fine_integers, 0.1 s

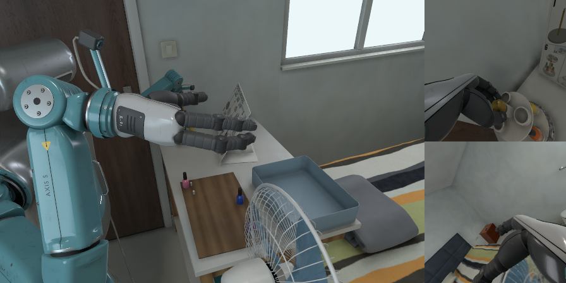R 521 -299 641, 86 48 -18, 48 -87 -6, 96, tips 15 -12 123, 21 106 124, 4 106 125. L 348 779 197, 0 3 -100, 7 -100 -3, 26, tips 15 -26 124, 24 -68 125, 6 -68 125. Base. Camera 507 -663 805, 0 87 -50, 100 -3 -5
52050,-29879,64095,-21132,-4871,-17348,9600,1502,-1201,12308,2122,10564,12425,404,10633,12533,34841,77916,19675,-31116,-1116,54,2640,1518,-2642,12425,2387,-6778,12528,636,-6787,12494,0,0,0

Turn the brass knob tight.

52047,-29880,64098,-21121,-4881,-17345,9600,1500,-1198,12309,2123,10560,12426,403,10630,12534,34887,77988,19670,-30217,-7368,145,2338,1519,-2950,12375,2387,-6679,12527,634,-6768,12496,3,0,0
